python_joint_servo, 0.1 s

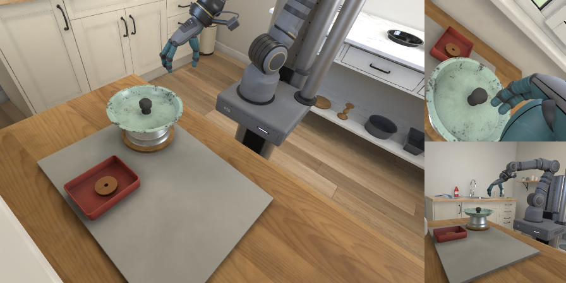R joints 26 -29 4 131 2 40 -1, 363 -106 230, 0 0 -100, 93 -38 0, 60, tips 12 3 104, 18 76 105, 3 75 105. Torso joints 506. Base. Camera 786 279 555, -59 -35 -73, -61 78 12
arm.servo_j([0.452, -0.500, 0.062, 2.294, 0.040, 0.704, -0.021])
arm.gripper.move(0.060)
arm.move_thumb(0.012, 0.003, 0.104)
arm.move_index(0.018, 0.076, 0.105)
arm.move_middle(0.003, 0.075, 0.105)
torso.move(0.506)
base.move(0.000, 0.000, 0.000)

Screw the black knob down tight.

finish()
